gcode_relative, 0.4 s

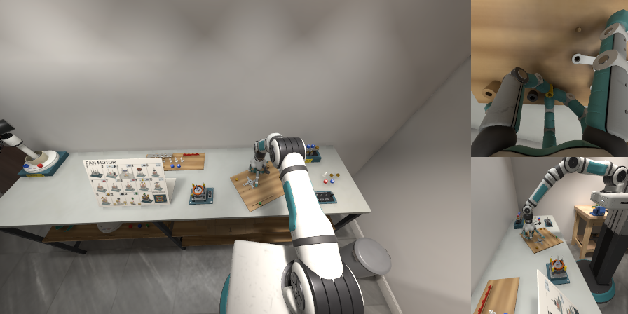R 695 129 869, 0 0 -100, 31 95 0, 8, tips 0 -12 133, 110 -36 132, 7 9 133, -7 9 133, -108 -35 133. Base. Camera 21 197 1808, 64 8 -76, 12 -99 0

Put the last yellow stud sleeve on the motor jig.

G91 G1 X-11.8 Y15.6 Z27.0 A0.0 B0.1 C-0.5 S0.0
M100 (thumb) 0.0 1.3 -1.8
M100 (index) -8.3 2.8 7.2
M100 (little) 8.7 2.0 6.4
